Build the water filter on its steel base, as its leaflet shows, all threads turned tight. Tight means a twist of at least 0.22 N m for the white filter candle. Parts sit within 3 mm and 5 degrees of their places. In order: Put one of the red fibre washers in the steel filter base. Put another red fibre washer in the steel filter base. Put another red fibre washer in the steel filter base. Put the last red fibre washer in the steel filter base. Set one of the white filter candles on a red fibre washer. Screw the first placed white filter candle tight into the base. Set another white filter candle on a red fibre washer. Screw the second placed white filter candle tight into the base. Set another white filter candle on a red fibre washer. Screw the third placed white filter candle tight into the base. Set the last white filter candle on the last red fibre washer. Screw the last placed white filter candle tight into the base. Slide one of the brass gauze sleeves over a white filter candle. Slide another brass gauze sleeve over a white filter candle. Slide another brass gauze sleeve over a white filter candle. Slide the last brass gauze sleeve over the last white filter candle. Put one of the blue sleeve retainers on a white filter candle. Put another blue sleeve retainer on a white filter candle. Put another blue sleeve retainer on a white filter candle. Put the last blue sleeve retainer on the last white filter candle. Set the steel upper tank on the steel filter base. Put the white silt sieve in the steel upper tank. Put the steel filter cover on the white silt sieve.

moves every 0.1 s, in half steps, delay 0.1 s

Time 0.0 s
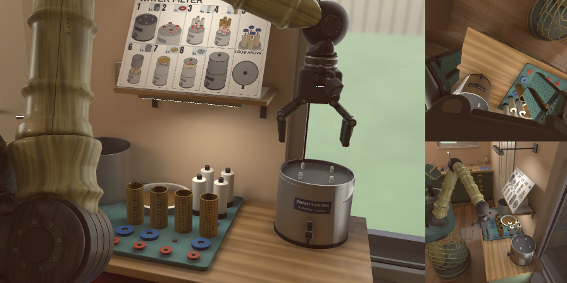C517 R551561464500600500401500513112e437467454

hold
B498500494
B494500480
B489500462
R501498492 B485501449
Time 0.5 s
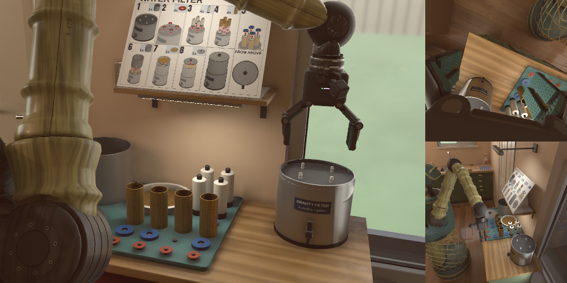C517 R557561447500600500402501521112e441468448

R501498492 B484501444
B485501448
R498500504 B487501459
B492500477
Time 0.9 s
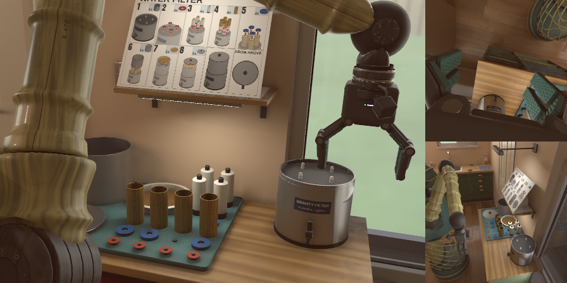C517 R563561418500600500406500534112e450467432

R498500505
R498500510
hold
hold
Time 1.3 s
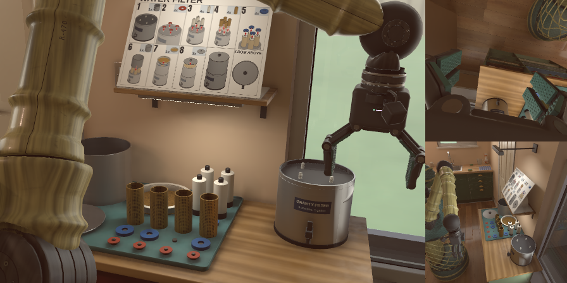C517 R563561416500600500406500535112e450467431

hold
hold
hold
hold
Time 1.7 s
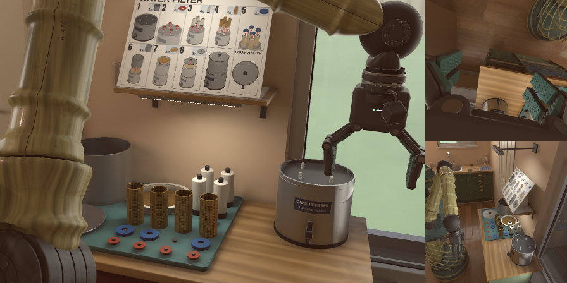C517 R563561416500600500406500535112e450467431

hold
R500496500
R499488502e500490500
R498478499e500476500
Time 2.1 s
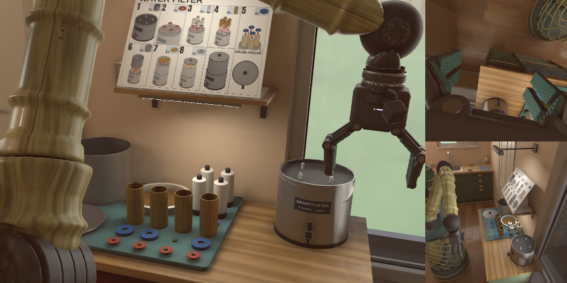C517 R564559416500600500406500535112e450467431

R498466499e500464500
R498456499e500460500
R500448500e497458497
R500452500e499460497
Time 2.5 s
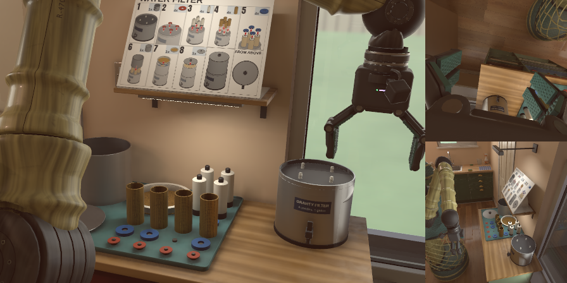C517 R564550416500600500406500535112e450458431

R498458499e500460500
R497462501e500460500
R499460502e500460500
R500458500e500460500
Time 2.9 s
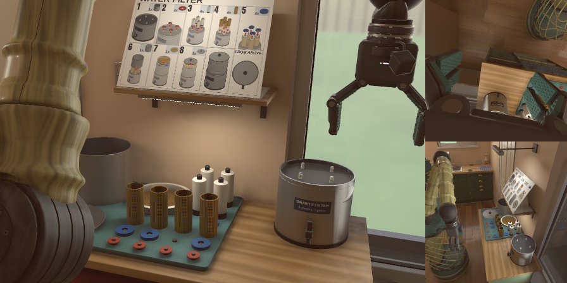C517 R564540416500600500406500535112e450449431

R498460499e500460500
R498462499e500460500
R500460500e500460500
R500458500e500460500
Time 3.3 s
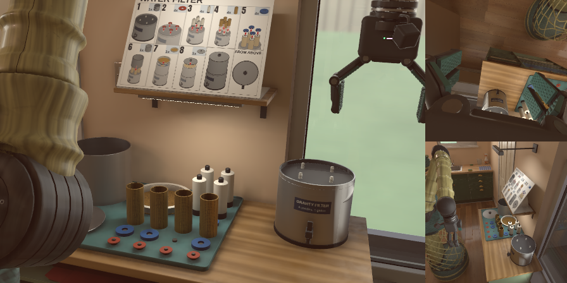C517 R564532416500600500406500535112e450440431

R498460499e500460500
R497460501e500460500
R499460502e500460500
R500460500e502460501
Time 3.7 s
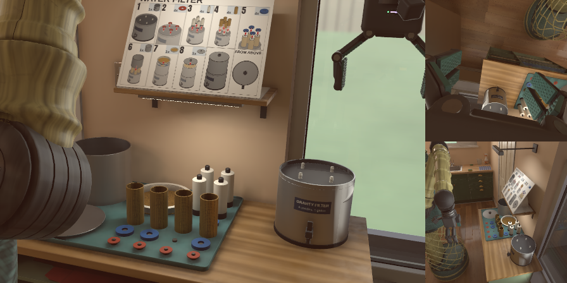C517 R563523416500600500406500535112e450431431

R500462500e502460501
R498466499e502460501
R498474499e503466503
Re503480503
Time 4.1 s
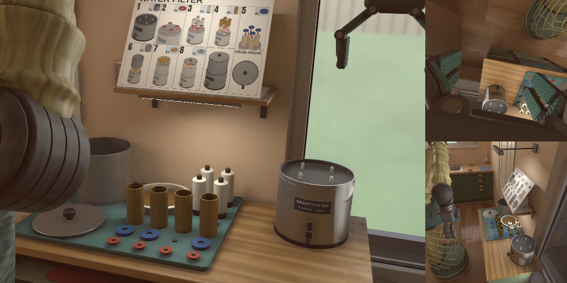C517 R563516416500600500406500535112e450423431

hold
hold
R500496500
hold
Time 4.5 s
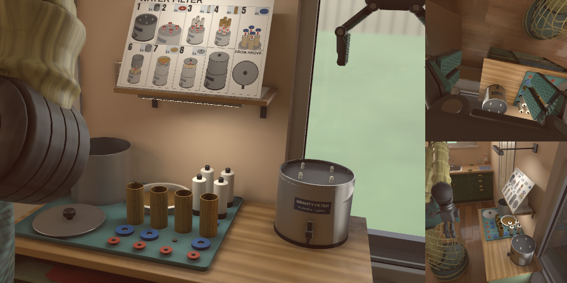C517 R564516416500600500406500535112e450422431

hold
Re501490483
Re503476455
Re506470439
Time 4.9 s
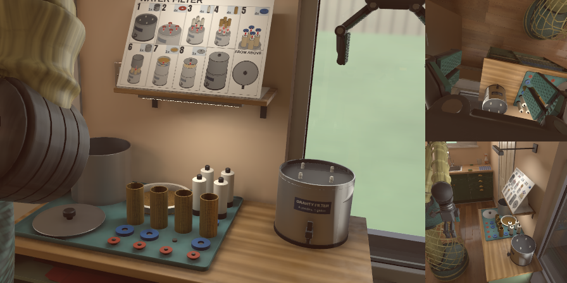C517 R564516416500600500406500535112e451420427

Re507470435
Re508470433
Re511472432
Re513474433
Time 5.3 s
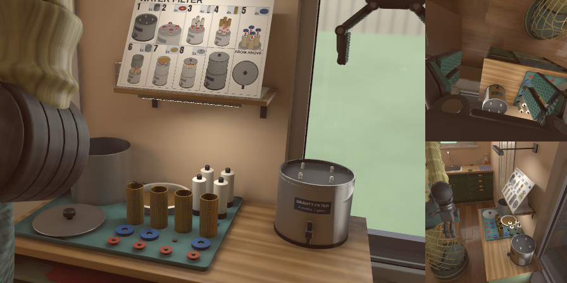C517 R564516416500600500406500535112e453414412

R498498499e513478433
Re511484446
hold
hold
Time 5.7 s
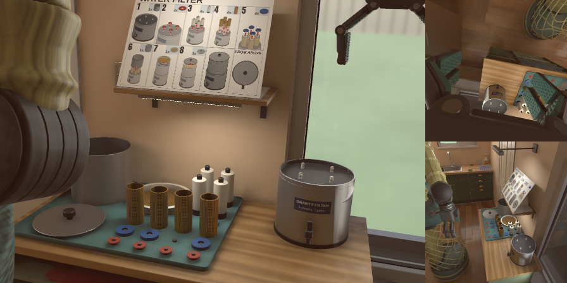C517 R564516416500600500406500535112e455410402

R498502505500498500500
R497508512500490500500e502504516
R497518521500478500493e501512536
R497534540500462500500e503520556
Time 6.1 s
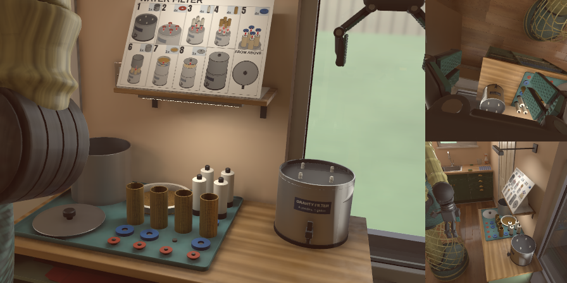C517 R563519419500600500403500523108e455411406

R497546556500450500489e506524564
R497552560500444500500e518516537
R496552557500442500495e530504501
R498550554503442499500e537498486
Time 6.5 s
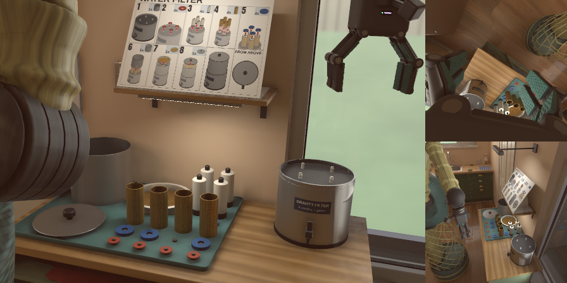C517 R563529431500600499401500485095e459415414

R496550557503442499496
R494552561502442501500
R494550561502444501496
R495550559503444499500e549508494
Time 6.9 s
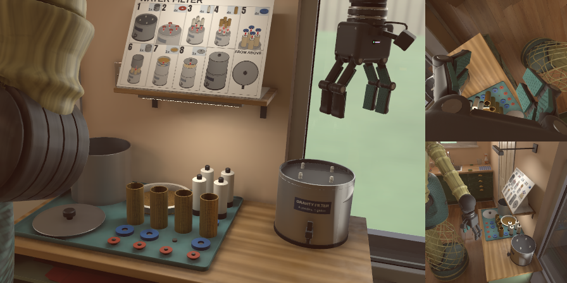C517 R562540444500600499417499444087e470415411

R496550557503442499495
R495550559501442498500
R497550560501444498496
R497550560502444501500e557520504
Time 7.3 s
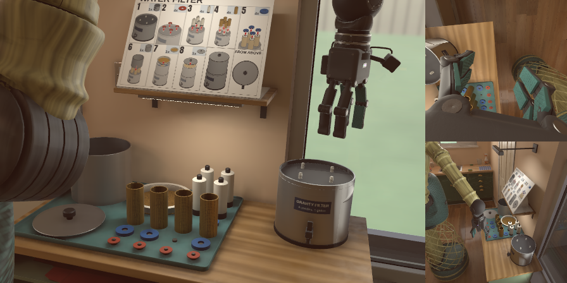C517 R562552457501600499449500414077e481418412

R497550560502442501495e558524509
R496552557503444499500e558526509
R495548555503446499500e555526510
R495536544502458501500
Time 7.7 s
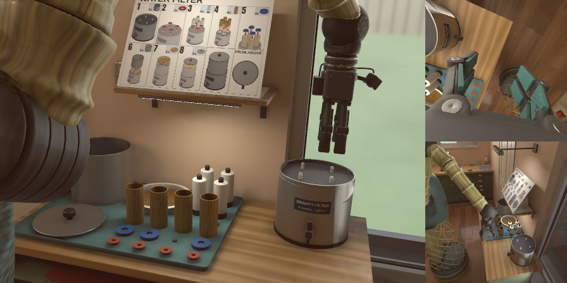C517 R561564471500600500495500400072e494424414

R498524530502472501500
R499512513503486499500
R497502501501496498500
hold
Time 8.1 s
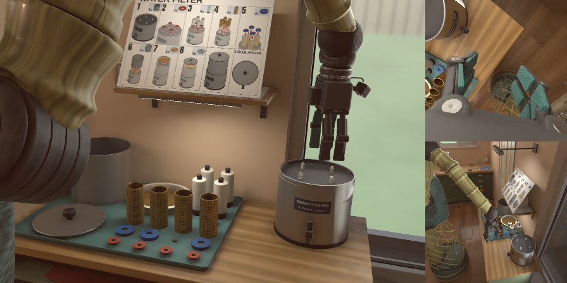C517 R561567474500600500504500400072e498426415

hold
R497510503500494504496
R496520505500486509493
R493528506500480511500
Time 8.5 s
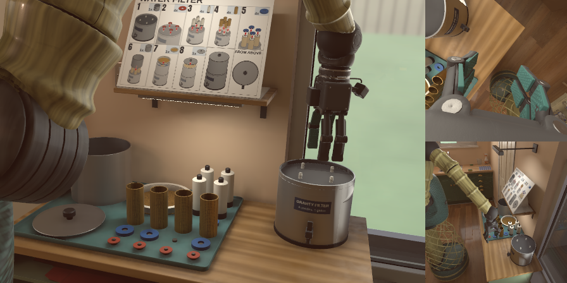C517 R560569475497600500509500400064e501428414

R490532507499476513500
R488534508498476514497
R490534508496476514495e543530506
R491530505497480512500e533528509
